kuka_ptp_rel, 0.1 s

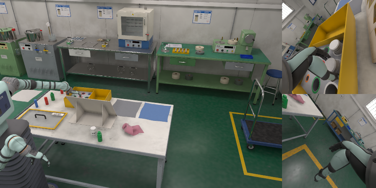R joints 12 15 5 129 61 -130 55, 408 -269 236, 0 0 -100, 100 0 0, 81, tips 13 -10 103, 18 89 104, 3 90 105. L joints -9 62 6 65 69 -44 25, 319 711 84, 0 0 -100, -80 -60 0, 53, tips 13 -6 104, 18 -72 105, 3 -72 105. Torso joints 371. Base. Camera 1021 -1142 1232, -2 86 -50, 100 3 1

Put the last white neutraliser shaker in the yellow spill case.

L: PTP_REL {A1 -0.85, A2 0.80, A3 0.61, A4 1.30, A5 0.41, A6 -0.86, A7 1.02}
L: GRIP(53.3)
